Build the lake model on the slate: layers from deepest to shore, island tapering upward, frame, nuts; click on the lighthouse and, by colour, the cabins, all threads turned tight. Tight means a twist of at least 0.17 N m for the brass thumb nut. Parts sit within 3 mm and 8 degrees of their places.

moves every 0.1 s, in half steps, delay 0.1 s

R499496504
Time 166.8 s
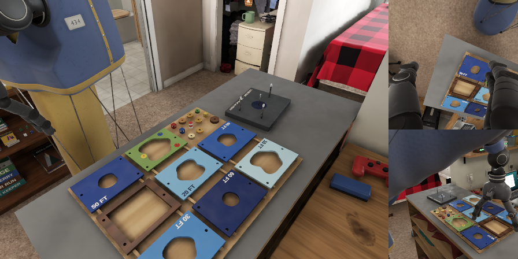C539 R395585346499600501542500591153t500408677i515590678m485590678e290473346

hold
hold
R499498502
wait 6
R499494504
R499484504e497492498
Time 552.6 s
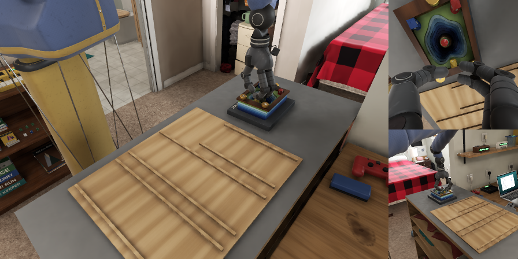C539 R550615445503600495542494410019t500478658i515520660m485519660e473473391

hold
R501498498494500498500
R507496493489500495500
R516494487491500496500m500501500
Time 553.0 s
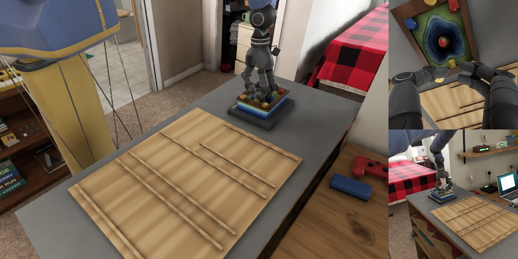C539 R550616444504600492542491410019t500478658i515520660m485519660e474473392

R518496483
R513502487
R507508493
R500508500
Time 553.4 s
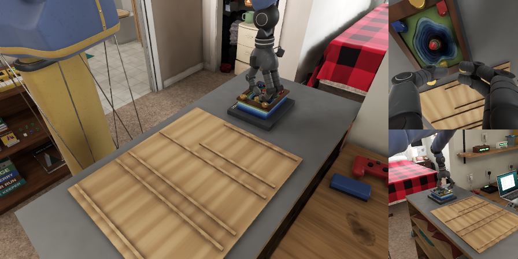C539 R554616440505599489542488410020t500478658i515520660m485520660e475473394

R497506505
R498504506
R498506506
R497508505t500499502
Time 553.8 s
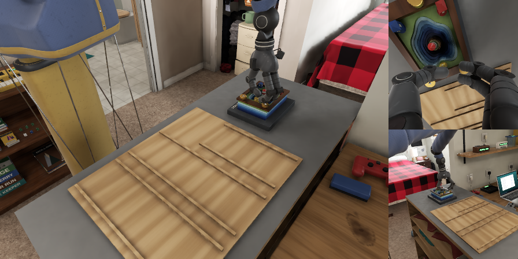C539 R554617441505599489542488410018t500480657i515520660m485520660e475474395

R498510503t500498503
R498512503
R498514503t500495504
R499514502t500494505
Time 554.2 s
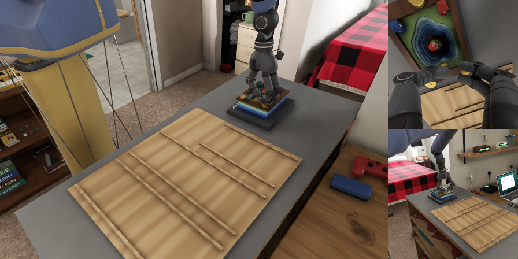C539 R554618441505599490542489410016t500482655i515520660m485520660e475475395

Rt500493506
Rt500492507
Rt500491507
R499510502500500500500t500491508
R497498501509500504500t500490509
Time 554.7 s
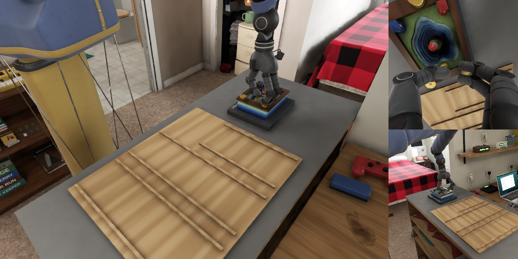C539 R554618441505599490542489410016t500482655i515520660m485520660e475475395

R498482499518500509500t500490509
R497454501514500507500t500491506
R496426499t500498500
R481418485t500505496
